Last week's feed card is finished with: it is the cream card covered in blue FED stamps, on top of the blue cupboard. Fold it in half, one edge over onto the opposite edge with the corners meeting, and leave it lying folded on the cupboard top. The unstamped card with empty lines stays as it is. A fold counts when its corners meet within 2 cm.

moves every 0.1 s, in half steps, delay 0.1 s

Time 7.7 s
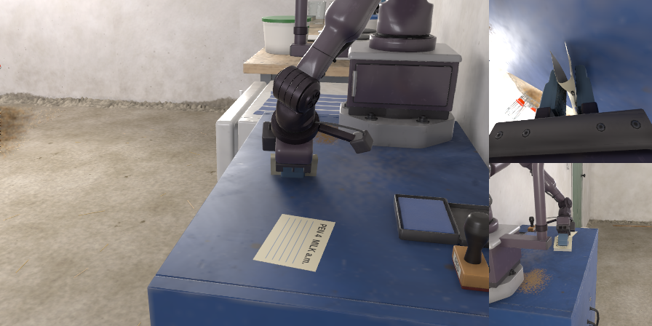C522 R513578441505581558491559419026e556483436

R502492506500500500521
R500492500
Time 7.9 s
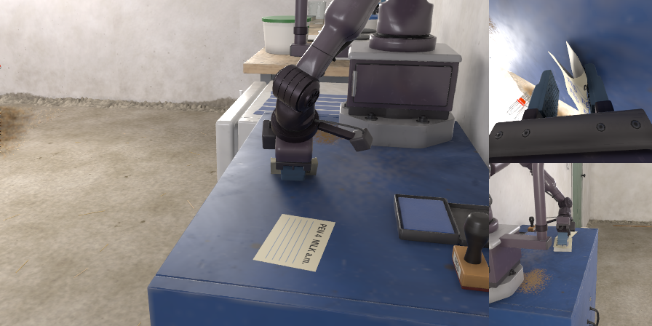C522 R514577442506581558492559419046e556482436

R498492494498500501521
R499488492
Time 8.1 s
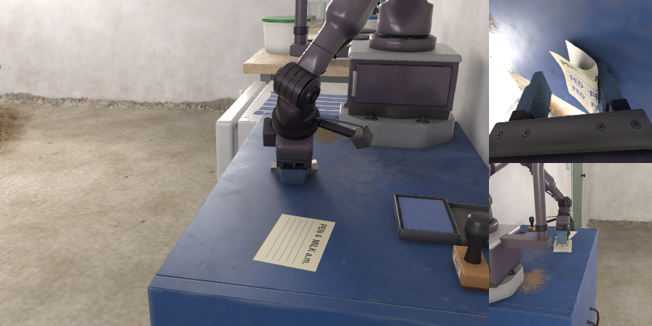C522 R514576442506581559492559420065e556481437

R498490482494500502521
R502488493494500500500
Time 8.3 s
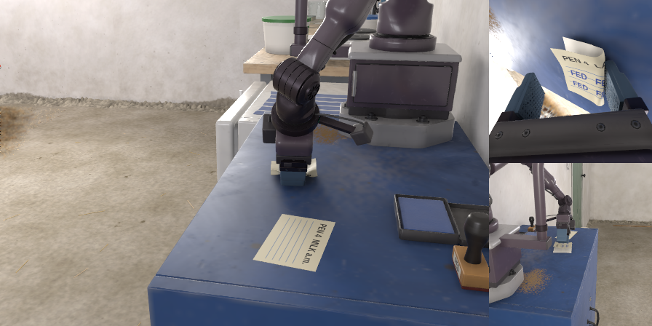C522 R514575441506581558492558419086e556480437

R506488492484500503500
R514486498480500502500
